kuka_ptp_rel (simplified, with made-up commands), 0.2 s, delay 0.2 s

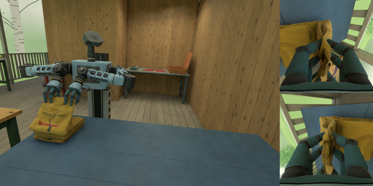R joints 88 37 -83 121 51 -88 -96, 514 -72 190, 67 4 -74, -75 3 -67, 2, tips 18 -6 131, 19 13 133, -19 11 133, -19 -7 130. L joints 84 36 -78 120 50 -87 -103, 520 60 190, 66 -10 -75, 75 -3 66, 1, tips 18 6 131, 19 -11 132, -19 -13 133, -19 7 132. Torso joints 617. Base. Camera 1304 555 533, -95 -9 -29, -11 99 6

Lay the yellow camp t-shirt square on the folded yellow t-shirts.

R: PTP_REL {A1 -1.83, A2 0.41, A3 -3.14, A4 3.31, A5 -6.52, A6 -0.63, A7 3.51}
R: GRIP(0.0)
L: PTP_REL {A1 -2.13, A2 0.90, A3 -2.81, A4 3.32, A5 -6.30, A6 0.16, A7 3.22}
L: GRIP(0.0)
